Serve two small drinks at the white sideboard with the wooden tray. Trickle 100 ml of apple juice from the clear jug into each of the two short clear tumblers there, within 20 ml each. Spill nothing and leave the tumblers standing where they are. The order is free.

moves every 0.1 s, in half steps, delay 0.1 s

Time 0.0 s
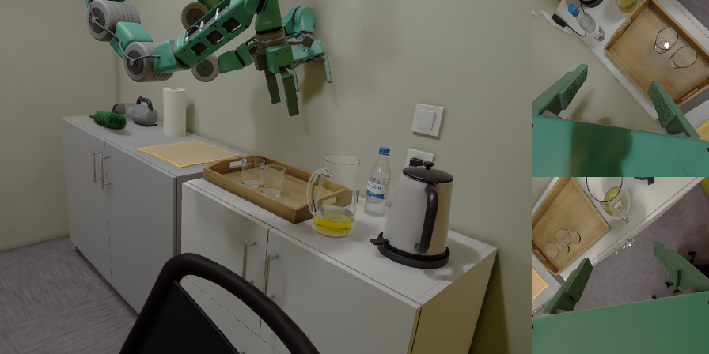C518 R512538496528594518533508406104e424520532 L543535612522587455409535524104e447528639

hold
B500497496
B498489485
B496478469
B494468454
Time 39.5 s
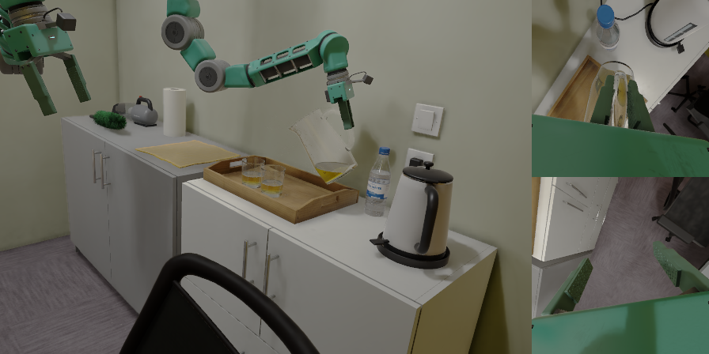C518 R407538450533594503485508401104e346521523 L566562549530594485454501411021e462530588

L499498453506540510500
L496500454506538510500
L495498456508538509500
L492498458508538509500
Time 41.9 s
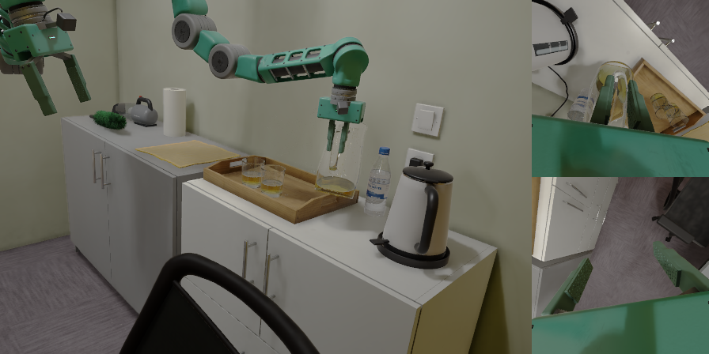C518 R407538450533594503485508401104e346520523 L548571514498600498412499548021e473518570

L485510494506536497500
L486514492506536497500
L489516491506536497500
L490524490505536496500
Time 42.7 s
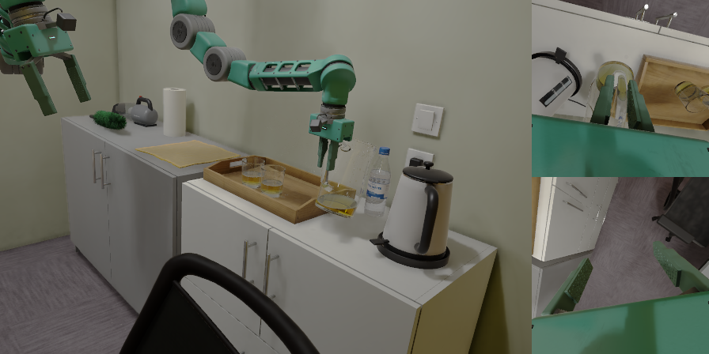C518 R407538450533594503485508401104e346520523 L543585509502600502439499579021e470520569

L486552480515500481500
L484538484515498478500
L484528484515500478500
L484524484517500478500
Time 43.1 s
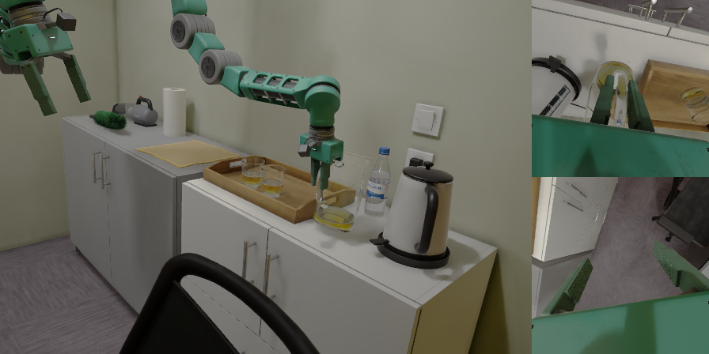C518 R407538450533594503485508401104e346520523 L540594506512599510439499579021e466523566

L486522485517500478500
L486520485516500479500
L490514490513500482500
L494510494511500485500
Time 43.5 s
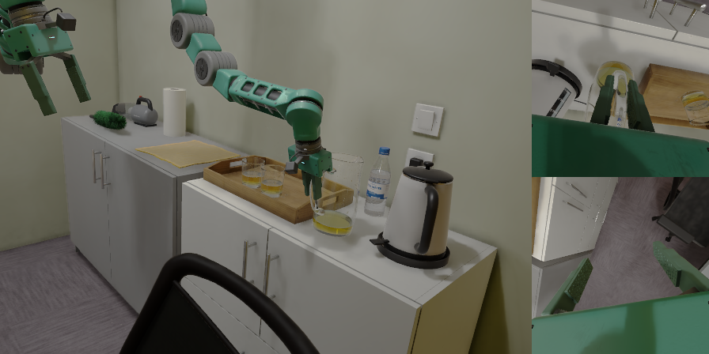C518 R407538450533594503485508401104e346520523 L537599503523595520439499579021e463523563

L498504496
L501498498504502493500
hold
L500496500503500495500
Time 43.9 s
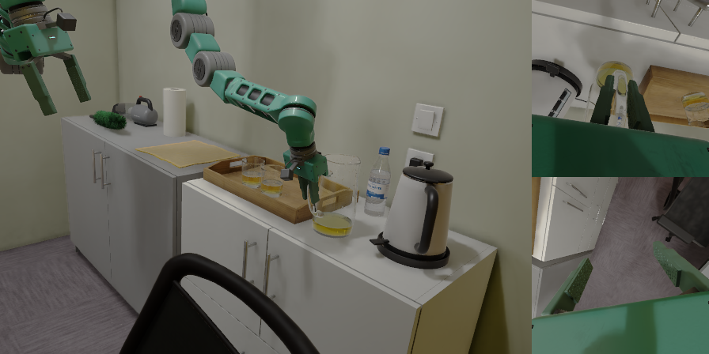C518 R407538450533594503485508401104e346520523 L536601503526594521439499579021e462524563

L503494499503500495500
hold
L503494499
L504498500500500500523
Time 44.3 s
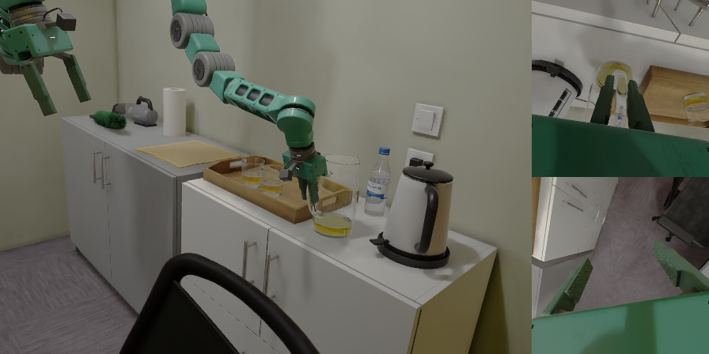C518 R407538450533594503485508401104e346520523 L536601503527594521439500579021e462524563

hold
L501500503501500498500
L496502502
hold
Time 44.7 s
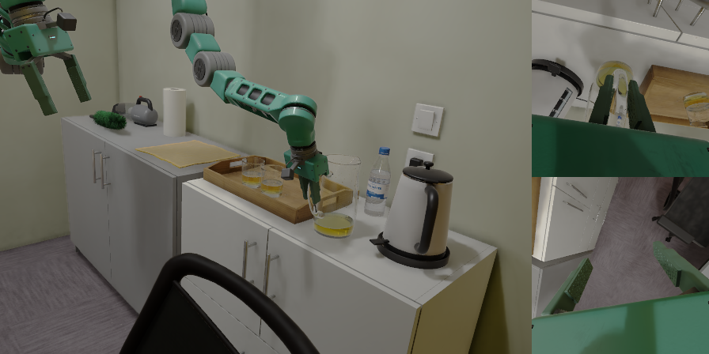C518 R407538450533594503485508401104e346520523 L537600503527594520439500579030e462524563

hold
hold
hold
hold
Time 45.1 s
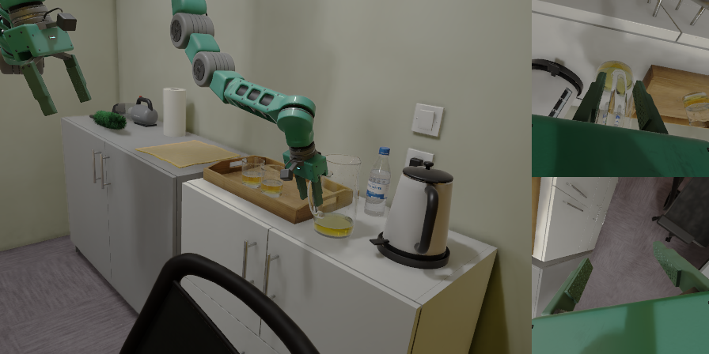C518 R407538450533594503485508401104e346520523 L536601503527594521439500579044e462524563

hold
hold
hold
L498502499
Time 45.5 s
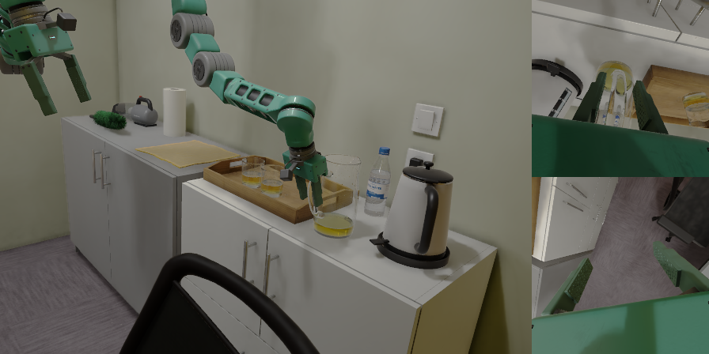C518 R407538450533594503485508401104e346520523 L536601503527594521439500579044e462524563

hold
hold
hold
hold
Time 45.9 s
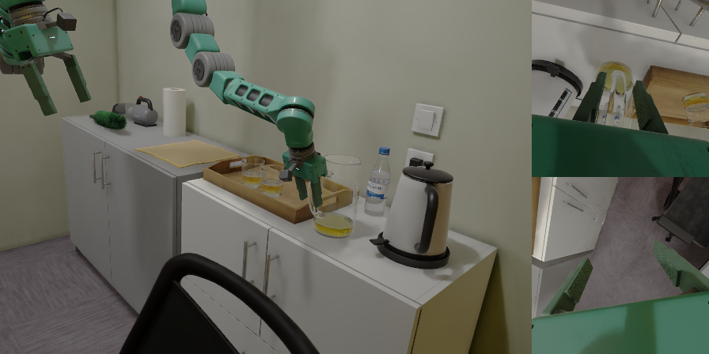C518 R407538450533594503485508401104e346520523 L536601503527594521439500579044e462524563

L498494499
L497486498
L492470493
L487456490
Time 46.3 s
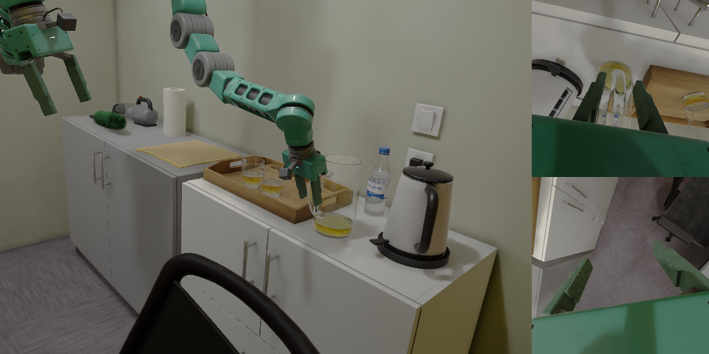C518 R407538450533594503485508401104e346520523 L535599502527594521439500579044e461524564

L483438486
L479424484
L479408484
L481398485
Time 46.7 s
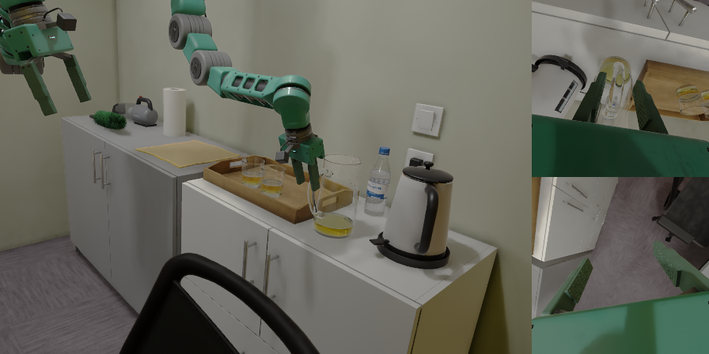C518 R407538450533594503485508401104e346520523 L532585499527594520439500579044e460523564

L487400490
L491408492
L493426496
L495440497
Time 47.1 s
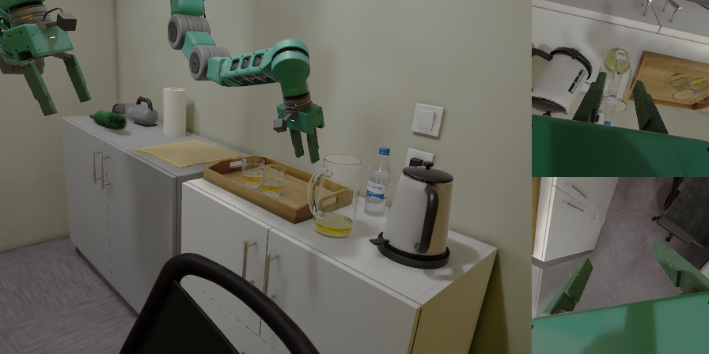C518 R407538450533594503485508401104e346520523 L530567498528594520439501579044e459519563

L498460499
L498474499
L500488500
hold
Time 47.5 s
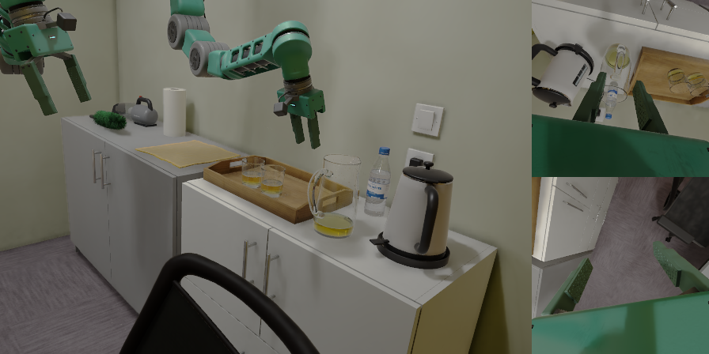C518 R407538450533594503485508401104e346520523 L529561498527594521439500579044e460517562

hold
hold
hold
hold
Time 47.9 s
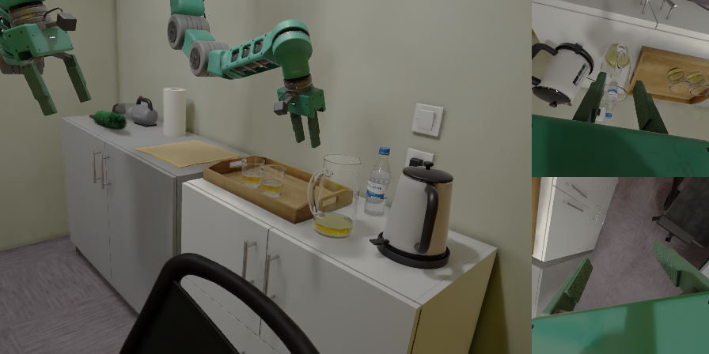C518 R407538450533594503485508401104e346520523 L529561498527594521439500579044e460517562

hold
hold
hold
hold
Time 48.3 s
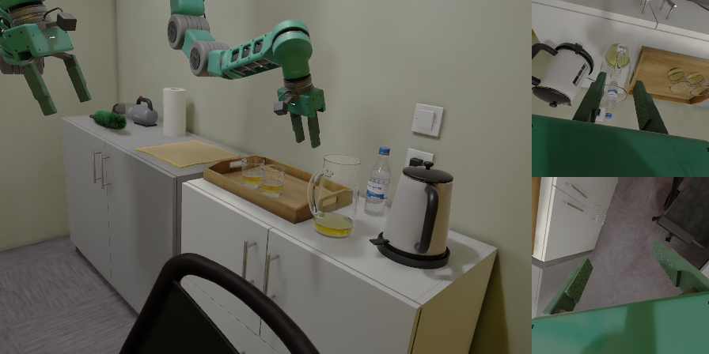C518 R407538450533594503485508401104e346520523 L529561498527594521439500579044e460517562

hold
hold
hold
hold
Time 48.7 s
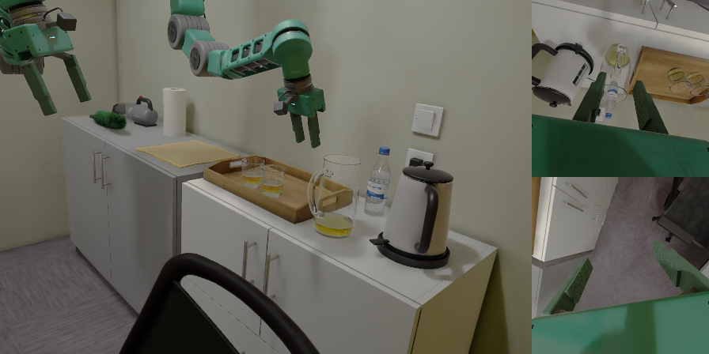C518 R407538450533594503485508401104e346520523 L529561498527594521439500579044e460517562

hold
hold
hold
hold
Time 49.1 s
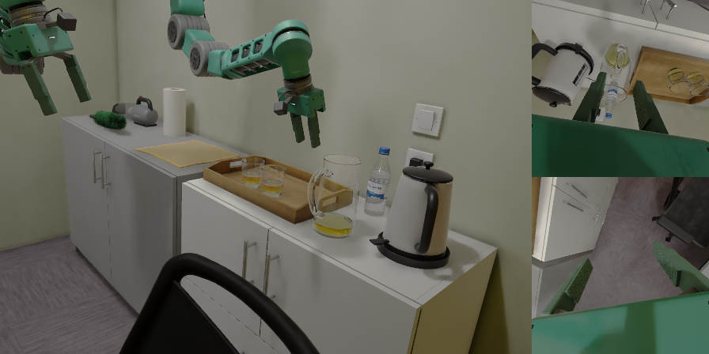C518 R407538450533594503485508401104e346520523 L529561498527594521439500579044e460517562

hold
hold
hold
hold
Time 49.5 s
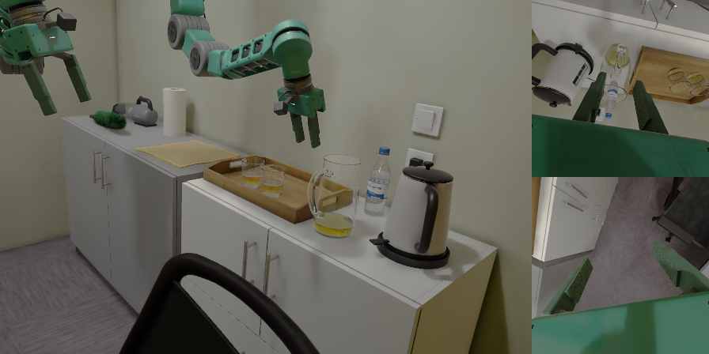C518 R407538450533594503485508401104e346520523 L529561498527594521439500579044e460517562

hold
hold
hold
hold
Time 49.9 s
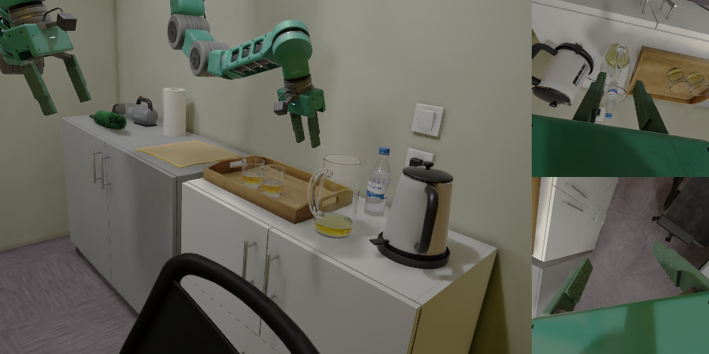C518 R407538450533594503485508401104e346520523 L529561498527594521439500579044e460517562

hold
hold
hold
hold
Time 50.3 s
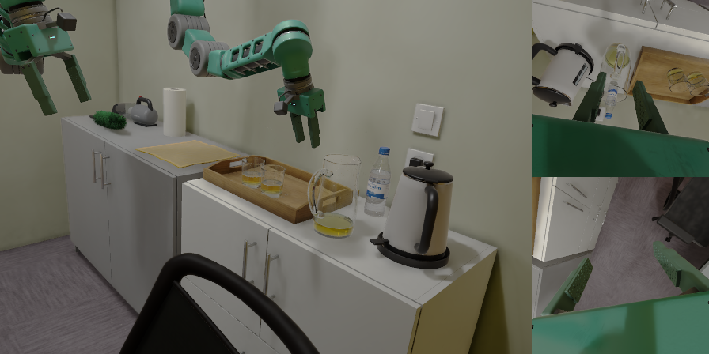C518 R407538450533594503485508401104e346520523 L529561498527594521439500579044e460517562

hold
hold
hold
hold
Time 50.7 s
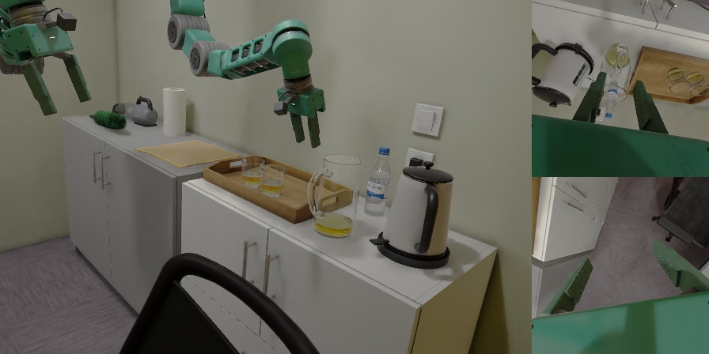C518 R407538450533594503485508401104e346520523 L529561498527594521439500579044e460517562

hold
hold
hold
hold
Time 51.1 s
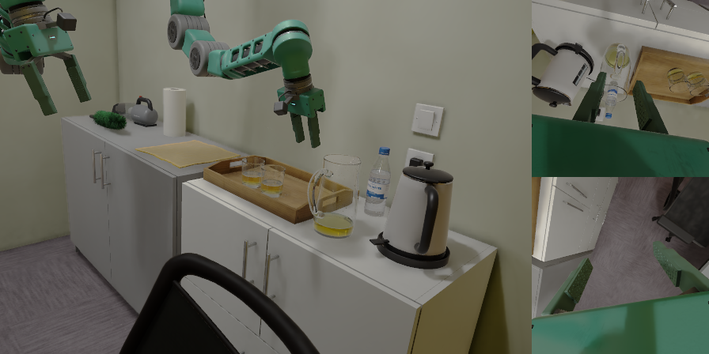C518 R407538450533594503485508401104e346520523 L529561498527594521439500579044e460517562

hold
hold
hold
hold
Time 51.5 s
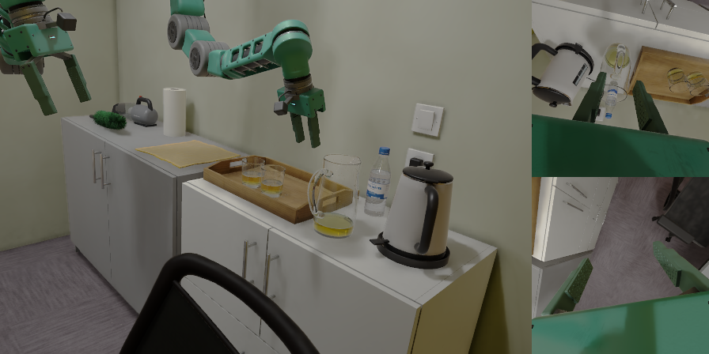C518 R407538450533594503485508401104e346520523 L529561498527594521439500579044e460517562

hold
hold
hold
hold
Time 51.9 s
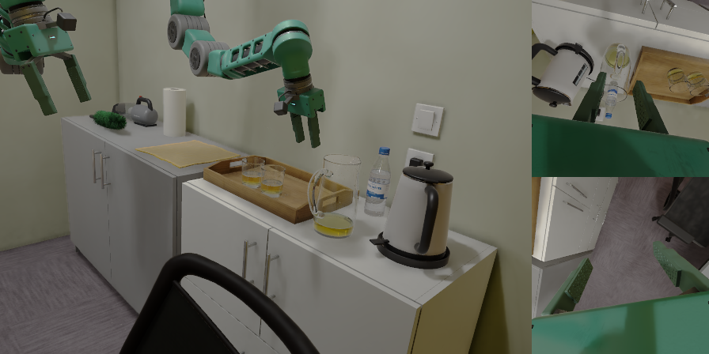C518 R407538450533594503485508401104e346520523 L529561498527594521439500579044e460517562

hold
hold
hold
hold
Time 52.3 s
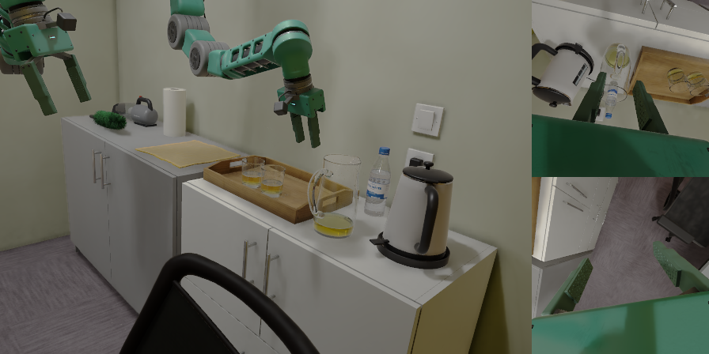C518 R407538450533594503485508401104e346520523 L529561498527594521439500579044e460517562

hold
hold
hold
hold
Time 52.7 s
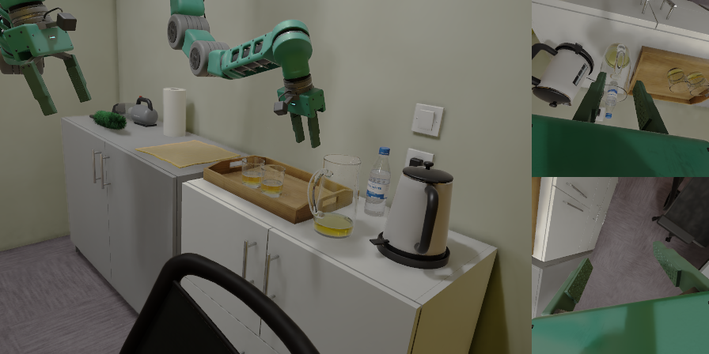C518 R407538450533594503485508401104e346520523 L529561498527594521439500579044e460517562

hold
hold
hold
hold
